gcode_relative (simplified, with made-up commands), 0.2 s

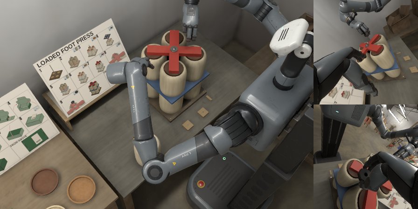R 519 -97 398, 0 -1 -100, -60 80 0, 39, tips 17 19 123, 26 75 125, 6 74 124, -13 42 57. L 499 231 403, 5 -16 -98, -30 94 -17, 96, tips 17 13 122, 29 -106 123, 6 -107 124, -13 -40 66. Base. Camera -71 740 1399, 37 -38 -84, -72 -70 0

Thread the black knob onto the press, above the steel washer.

T1 G91 G1 X1.5 Y2.1 Z0.1 A0.0 B0.0 C0.0 S24.1
